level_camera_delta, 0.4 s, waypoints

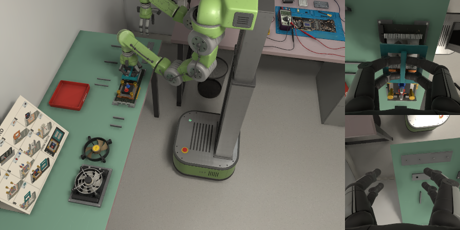R -153 1179 1482, 0 100 0, -24 0 -97, 92, tips 19 -54 147, 18 54 147, -18 54 147, -18 -54 146. L -232 1239 1163, -1 100 0, 98 1 -18, 4, tips 18 11 130, 18 -9 129, -18 -9 130, -18 10 130. Base. Camera 1295, 0 82 58, 100 0 0

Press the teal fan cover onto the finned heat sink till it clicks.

R500500500500500500499i500501500m500501500r500500500 L501501511500499500496t500489493i500518489m500519488r500481488 B500500500
